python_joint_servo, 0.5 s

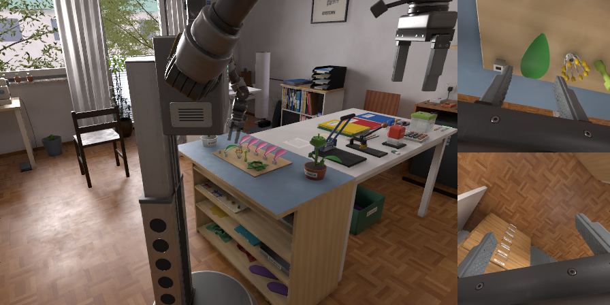R joints 145 28 -139 87 -77 47 134, 531 -345 590, 0 0 -100, 0 100 0, 110. L joints 67 93 -128 88 -42 11 -57, 121 659 102, -20 -16 -97, 62 -78 0, 57. Torso joints 861. Base. Camera 196 -957 681, -6 92 -38, 100 5 -2
right.servo_j([2.526, 0.483, -2.427, 1.524, -1.344, 0.821, 2.339])
right.gripper.move(0.110)
left.servo_j([1.177, 1.626, -2.226, 1.534, -0.738, 0.198, -0.993])
left.gripper.move(0.057)
torso.move(0.861)
base.move(0.000, 0.000, 0.000)

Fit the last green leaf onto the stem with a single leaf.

right.servo_j([2.527, 0.484, -2.427, 1.526, -1.344, 0.820, 2.339])
left.servo_j([1.072, 1.515, -2.312, 1.456, -0.535, 0.245, -0.924])
